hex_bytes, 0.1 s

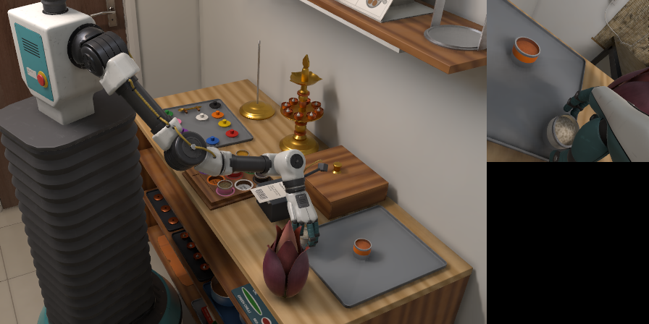R 201 1093 1247, 0 100 0, 35 0 -94, 63, tips 15 8 125, 23 86 126, 6 86 125, -10 40 66, -21 39 60. Base. Camera 1924, 1 56 83, 100 -2 0

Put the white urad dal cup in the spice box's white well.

8008008008008008005AF80381C8008007DC8018007E1800800800800800800800800800800
